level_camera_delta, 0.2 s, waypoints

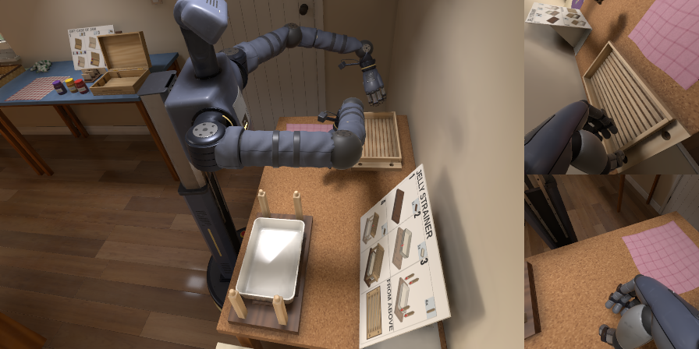R 101 797 856, -15 83 -54, -49 41 77, 26, tips 15 27 124, 21 67 126, 4 67 126, -13 68 122, -28 70 110. L 363 811 1243, 30 94 15, 10 -19 98, 26, tips 15 -27 124, 21 -67 125, 4 -67 125, -12 -68 122, -28 -70 109. Base. Camera 917, -11 68 72, 99 16 0

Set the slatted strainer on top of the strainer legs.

R587508541514528466499t500500500i500500500m500500500r500500500l500500500 L507524504502505498499t500500500i500500500m500500499r500500500l500500500 B500500500
